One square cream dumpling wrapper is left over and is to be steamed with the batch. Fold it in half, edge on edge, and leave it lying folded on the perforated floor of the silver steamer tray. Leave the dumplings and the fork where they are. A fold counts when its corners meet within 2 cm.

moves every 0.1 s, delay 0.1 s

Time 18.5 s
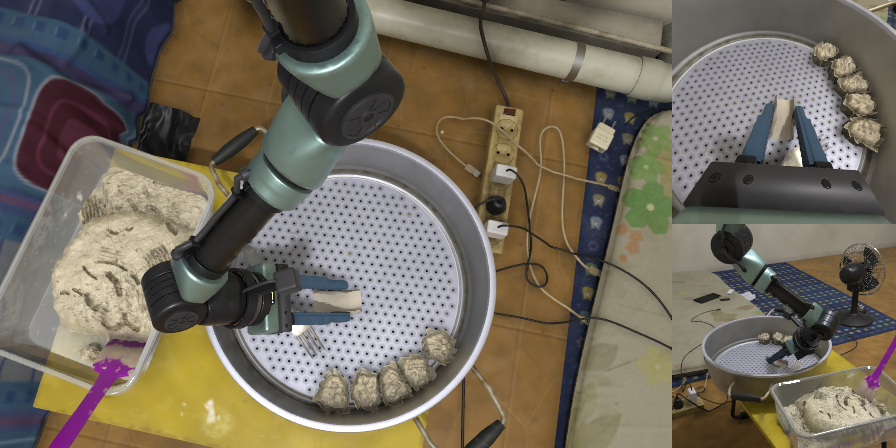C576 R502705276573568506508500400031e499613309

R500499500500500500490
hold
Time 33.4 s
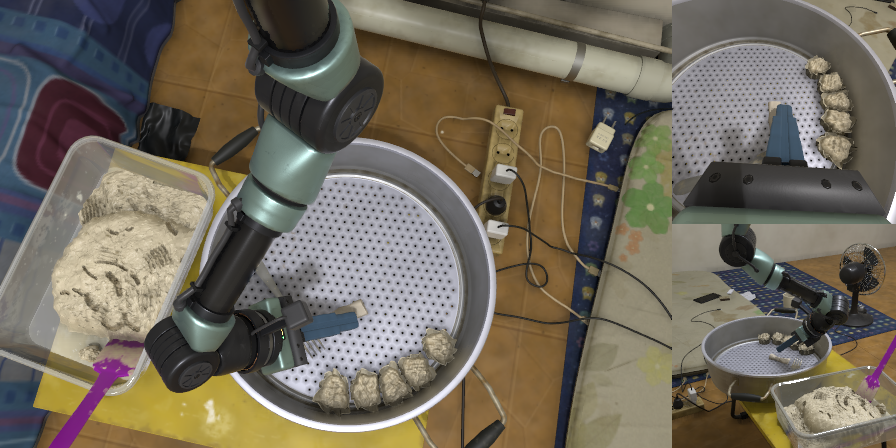C576 R505701270570568520528500404000e495614308

R505506507
R501508505
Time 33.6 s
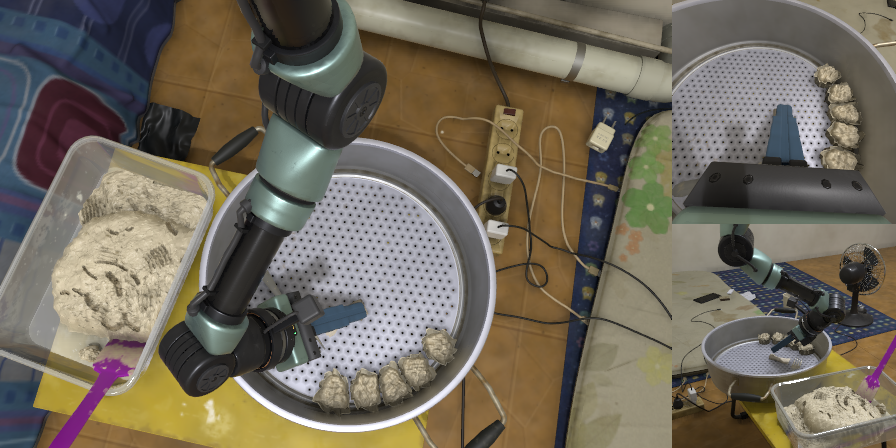C576 R507701272568568525534500406000e495614309

R499507504
R498506503
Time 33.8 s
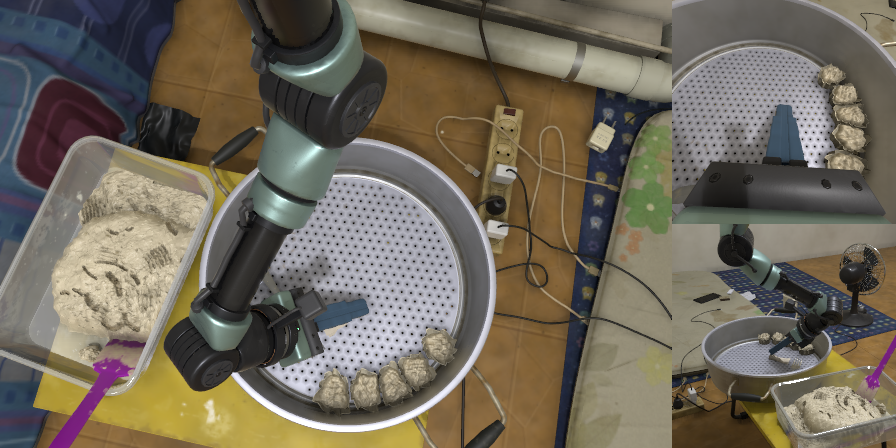C576 R508703274569568525534500406000e495614309

R498505502
R499503501
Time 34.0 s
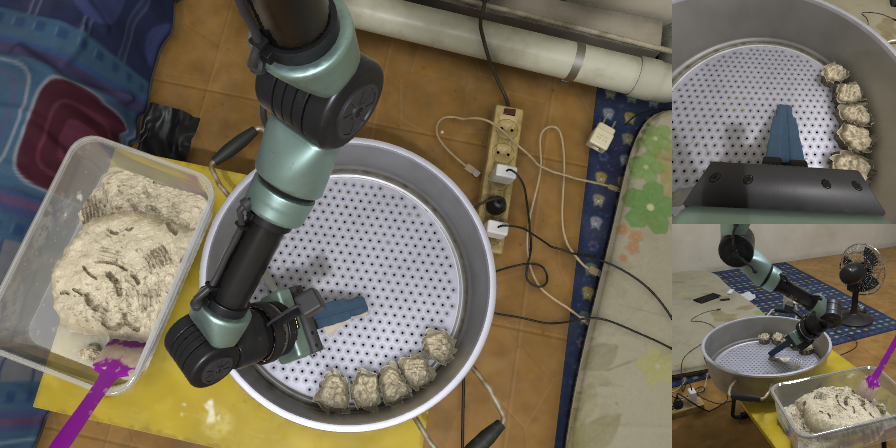C576 R507704274569568525534500406000e494614309

hold
hold
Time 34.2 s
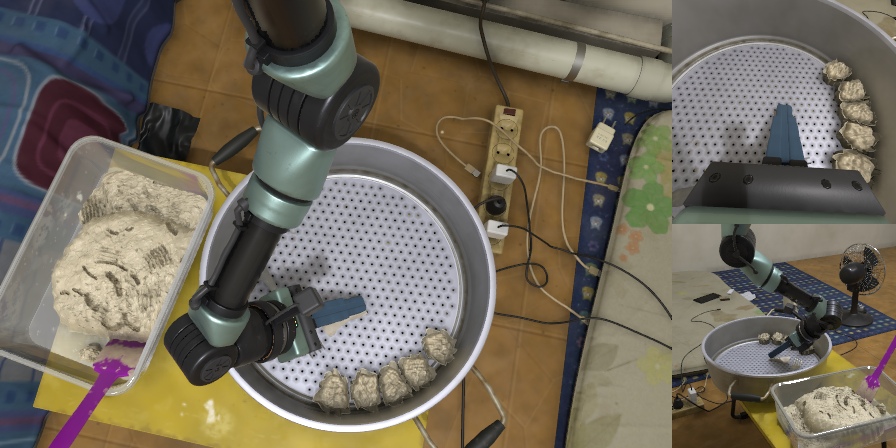C576 R507705275569568525534500406000e494614309

R500502500
R500504501
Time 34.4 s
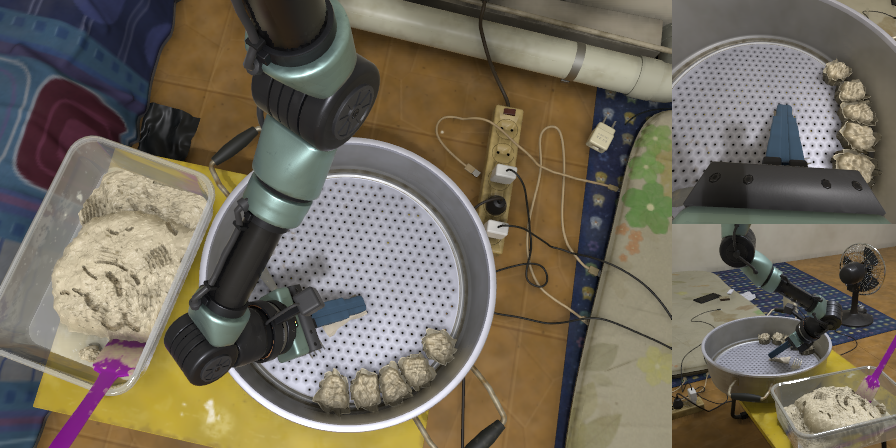C576 R507705275569568525534500406000e494614309

R499505501
hold
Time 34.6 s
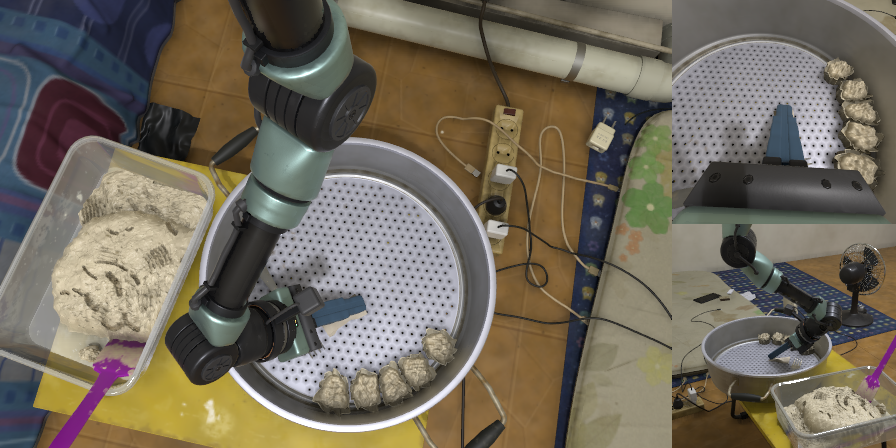C576 R507706275569568525534500406000e493614308

R500502500
R500500500
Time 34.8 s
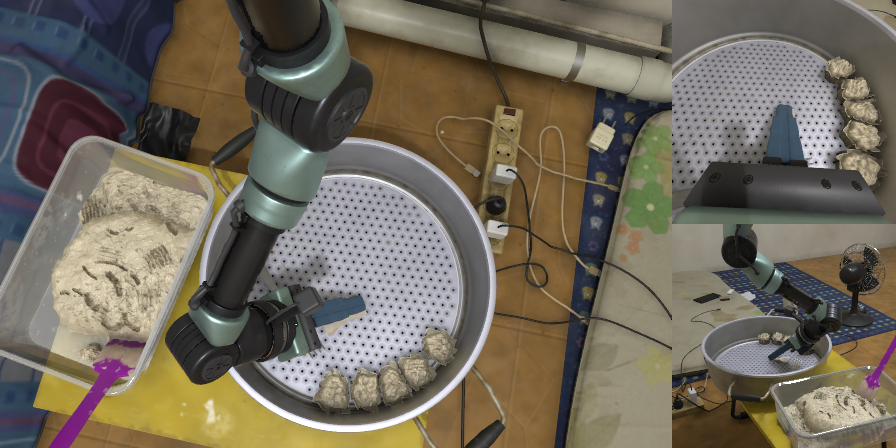C576 R507707275569568525534500406000e492614308

R497494498
R495488497
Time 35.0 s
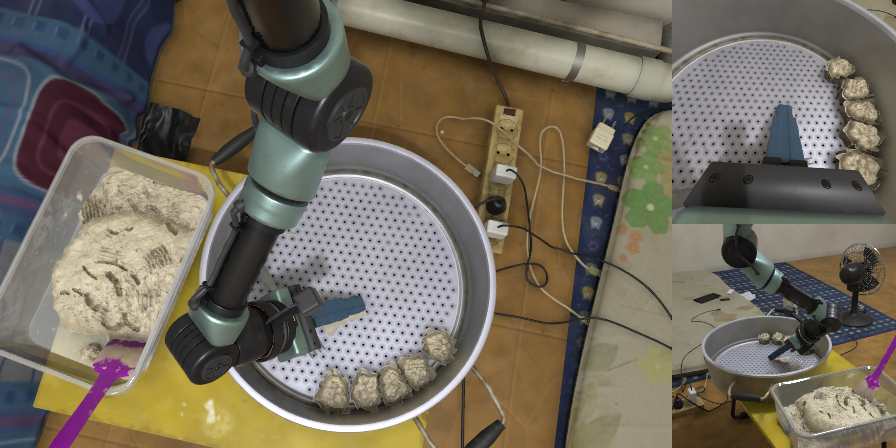C576 R507706275569568525534500406000e492614308

R492487495
R491490493
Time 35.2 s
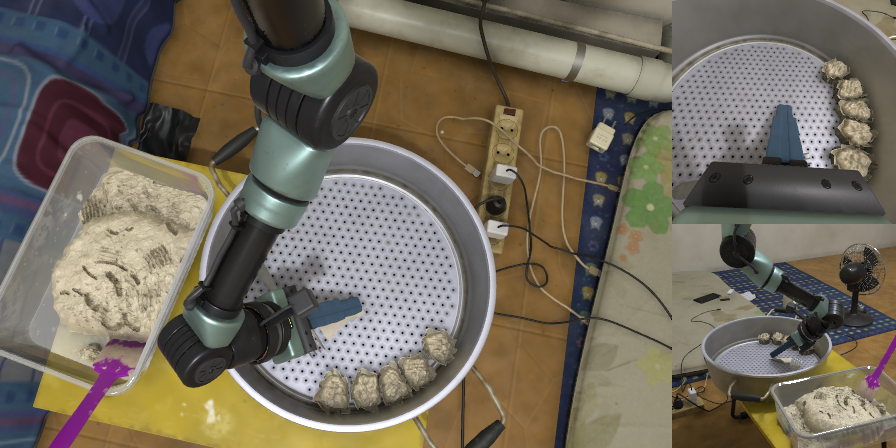C576 R505703274569568525534500406000e493614309

R493494495
hold
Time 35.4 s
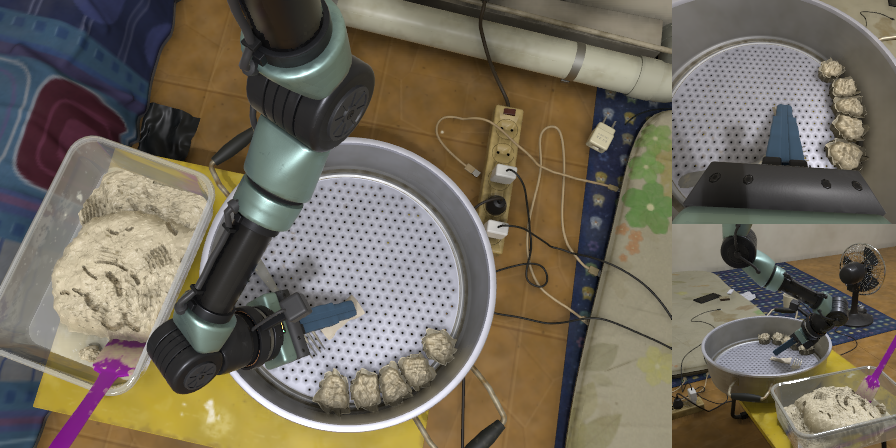C576 R503701272569568525534500406000e493614309

hold
hold
R498484499500500500540
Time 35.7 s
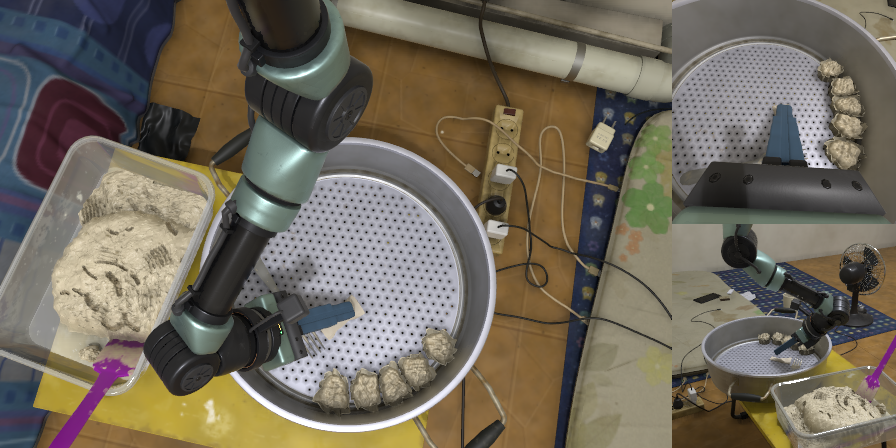C576 R503701272569568525534500406000e492614308

R496468498500500500540
R496468498500500500540
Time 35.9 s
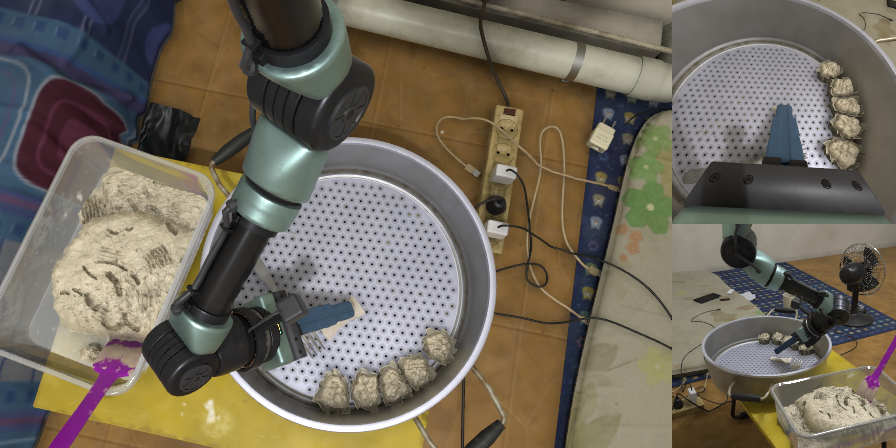C576 R503698272569568525534500406000e494614309

R496473499500499500540
R495476499500499499540
